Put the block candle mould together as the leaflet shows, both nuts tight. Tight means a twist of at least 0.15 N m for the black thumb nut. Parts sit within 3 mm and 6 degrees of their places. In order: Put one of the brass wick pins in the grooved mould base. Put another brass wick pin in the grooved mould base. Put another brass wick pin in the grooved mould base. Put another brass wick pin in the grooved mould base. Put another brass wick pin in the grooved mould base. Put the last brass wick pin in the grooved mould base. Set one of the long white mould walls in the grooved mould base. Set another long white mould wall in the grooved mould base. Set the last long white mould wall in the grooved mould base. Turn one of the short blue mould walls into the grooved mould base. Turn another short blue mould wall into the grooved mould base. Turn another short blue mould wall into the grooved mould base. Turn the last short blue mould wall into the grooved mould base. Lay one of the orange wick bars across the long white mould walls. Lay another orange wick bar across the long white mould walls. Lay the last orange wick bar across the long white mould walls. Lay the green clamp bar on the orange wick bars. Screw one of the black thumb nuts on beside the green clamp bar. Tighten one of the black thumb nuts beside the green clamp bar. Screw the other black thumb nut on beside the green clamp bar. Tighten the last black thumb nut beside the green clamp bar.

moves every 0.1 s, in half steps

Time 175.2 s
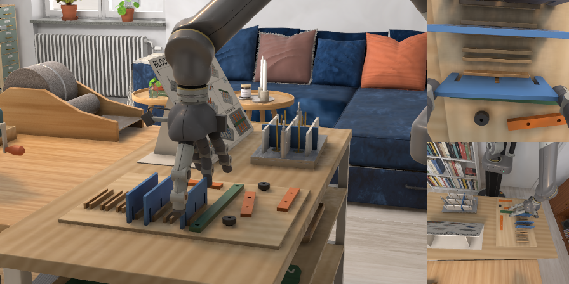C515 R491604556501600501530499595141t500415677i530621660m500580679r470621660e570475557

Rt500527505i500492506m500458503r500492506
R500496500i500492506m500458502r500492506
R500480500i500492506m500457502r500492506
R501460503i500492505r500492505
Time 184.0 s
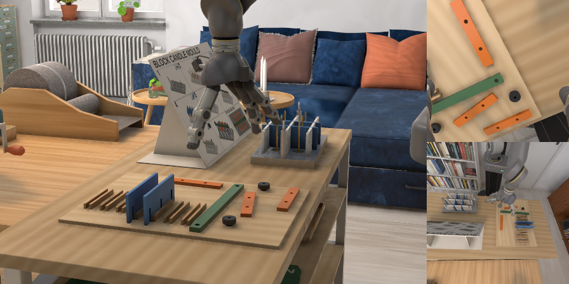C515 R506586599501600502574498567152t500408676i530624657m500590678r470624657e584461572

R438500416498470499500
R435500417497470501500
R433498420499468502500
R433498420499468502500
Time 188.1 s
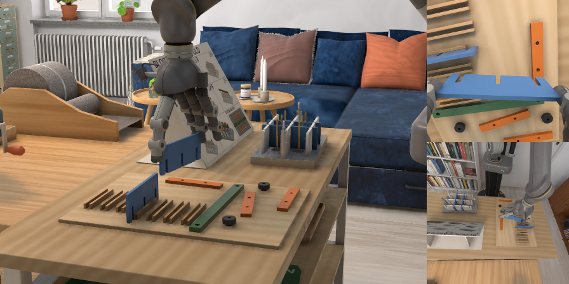C515 R485587587500600501555499583140t500418677i530606671m500581679r470599675e570473568

R544486601500530500500i500496502
R547486599501530498500
R547486596501528498500
R548484597501528498500i500497501
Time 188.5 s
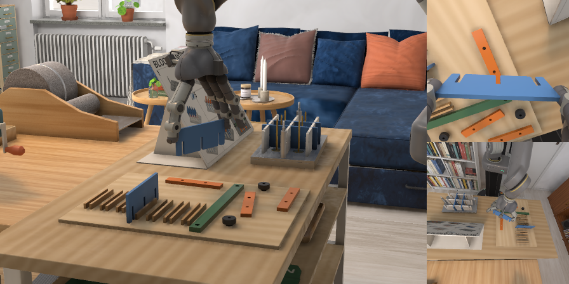C515 R494584607500600501571499571140t500418677i530603673m500581679r470599675e574468575

R550486598501530498500i500496502
R552486594501530498500
R553486593500530500500i500496502
R553484593500530500500
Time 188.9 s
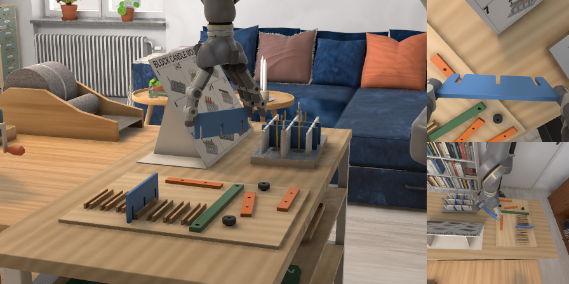C515 R507581630501600500587499550140t500418677i530598675m500581679r470599675e578465581

R556484592501530498500
R558486591501530498500
R559486589501530498500i500498501
R562486589501530498500
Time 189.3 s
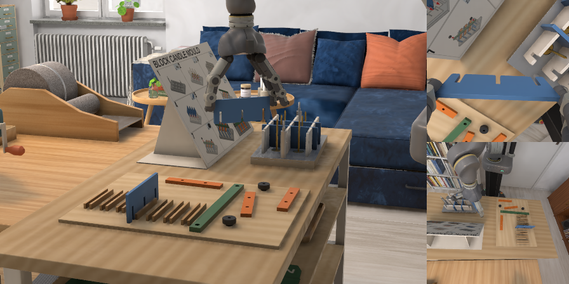C515 R520577651502600500596498528140t500418677i530596676m500581679r470599675e581463587

R563486587500530500500
R564486585500528500500
R566484586501528498500
R569484585501530498500
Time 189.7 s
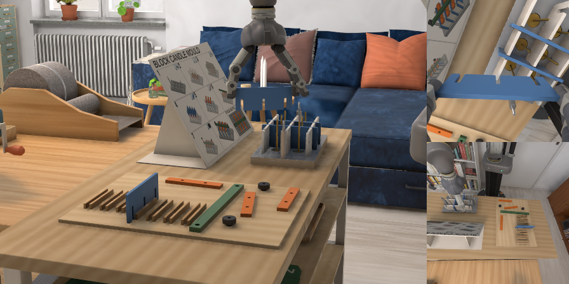C515 R534574670502600500600498506140t500418677i530595676m500581679r470599675e582463594

R571486582500530500500
R572490580502530501500
R572494580503530499500
R566510574501526498500
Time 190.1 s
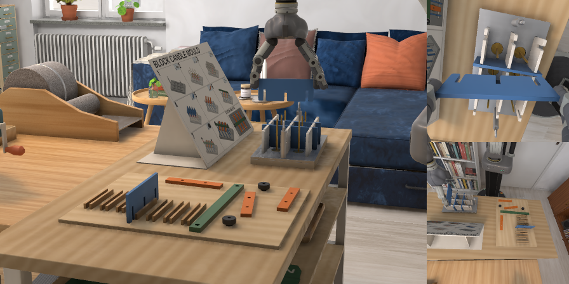C515 R550572688502600500598498483140t500418677i530595676m500581679r470599675e583464602

R559534566500522500500
R543548545500518500500
R520550521
R504538505
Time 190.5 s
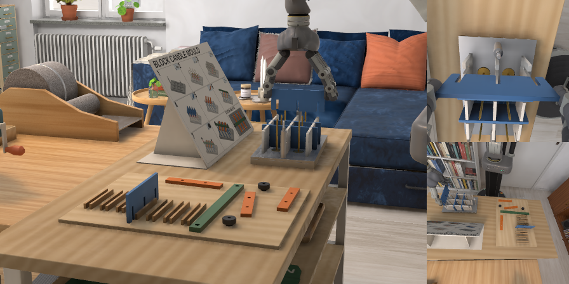C515 R558581696501600499596498472140t500418677i530595676m500581679r470599675e580469611

hold
R502502501
hold
hold
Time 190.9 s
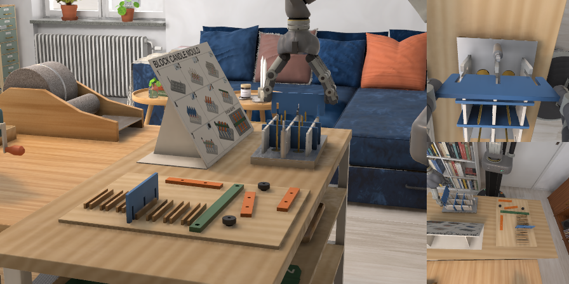C515 R558584696502600500596498473140t500418677i530595676m500581679r470599675e579470611

R498502499502502501500
R497508498
R498516499503502499500e500502504
R498526499e498504508
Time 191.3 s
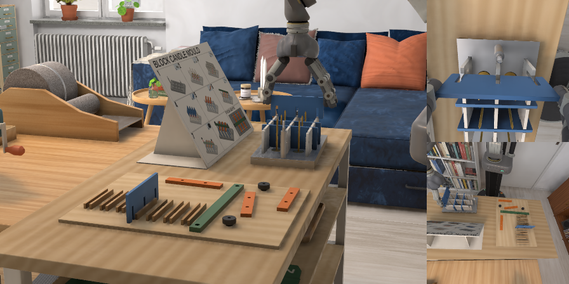C515 R558587696502600501596499471140t500418677i530595676m500581679r470599675e579470611

R501530498500500500500e492510509
R501532498
R500528500
R500522500
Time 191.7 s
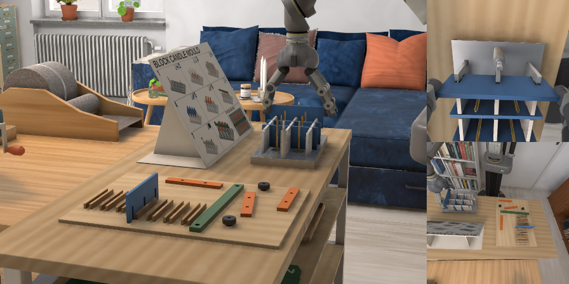C515 R558593696502600501596499471140t500418677i530595676m500581679r470599675e577473613

R500512500
hold
hold
R500512500
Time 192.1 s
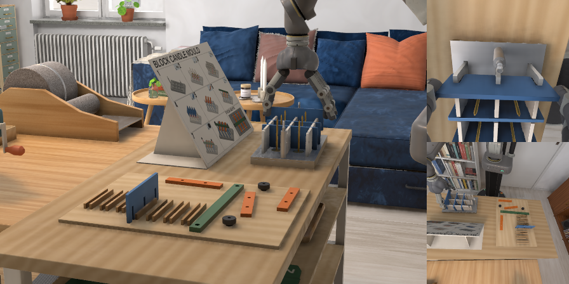C515 R558594696502600501596499471140t500418677i530595676m500581679r470599675e576473614

R500524500
R500526500
R500520500
R500514500
